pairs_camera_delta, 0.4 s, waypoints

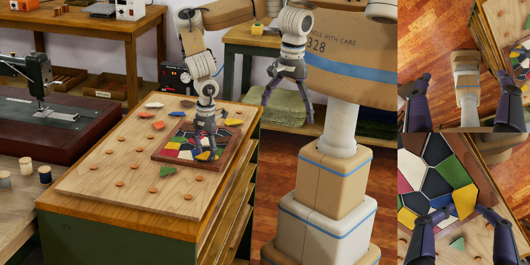R 18 70 1640, -2 89 45, 54 39 -74, 37, tips 0 -25 146, 0 29 147. L 232 -61 1338, -1 89 45, -71 -33 63, 126, tips 0 75 146, 0 -74 147. Base. Camera 853, 1 -89 -45

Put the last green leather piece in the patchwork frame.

R: position x=+0 y=+0 z=+0 grip=+21 thumb thumb_x=+0 thumb_y=-13 thumb_z=+0 index index_x=+0 index_y=+9 index_z=+0 | L: position x=+0 y=+0 z=+0 rotation rx=+0.0 ry=+0.0 rz=+0.1 | base forward=+0 left=+0 turn_left=+0.0
